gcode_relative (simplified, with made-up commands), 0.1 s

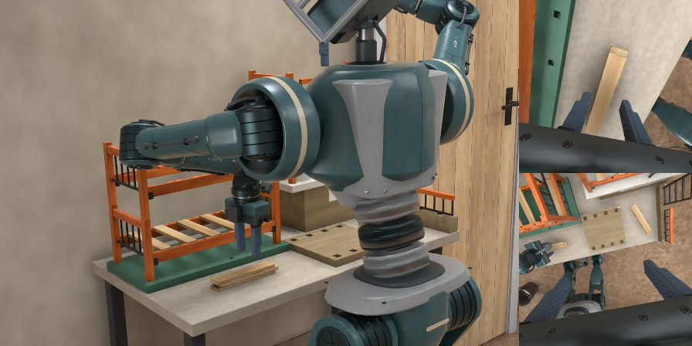R 389 -288 1281, -1 0 -100, 0 -100 0, 110. L 388 28 857, -1 0 -100, -100 -8 1, 44. Base. Camera -863 927 1406, 78 -58 -23, -61 -79 -4

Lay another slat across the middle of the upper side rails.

T2 G91 G1 X-0.1 Y-0.1 Z-2.9 A-0.2 B0.0 C-1.0 S44.2
